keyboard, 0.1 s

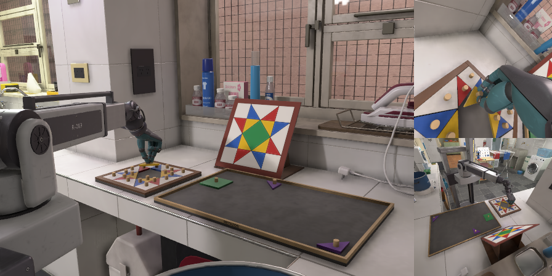R -235 382 1384, 0 100 0, 54 0 84, 4, tips 14 40 122, 23 63 122, 6 56 123, -8 30 70, -17 31 63. Base. Camera 1307, -1 21 98, 100 3 0

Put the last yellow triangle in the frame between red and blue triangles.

> d1 f4 s2 e3 x4
